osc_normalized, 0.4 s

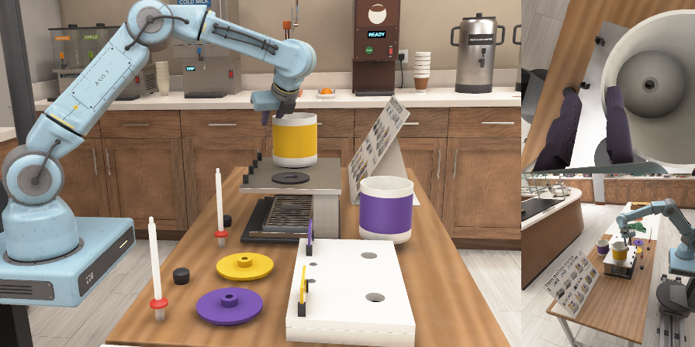R 545 324 268, -30 51 -81, 87 50 -1, 26. Base. Camera 693 -954 477, -14 95 -26, 99 14 -3

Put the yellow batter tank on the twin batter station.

[0.024, 0.008, 0.145, 0.000, 0.000, 0.000, 0.28, 0.000, 0.000, 0.000]
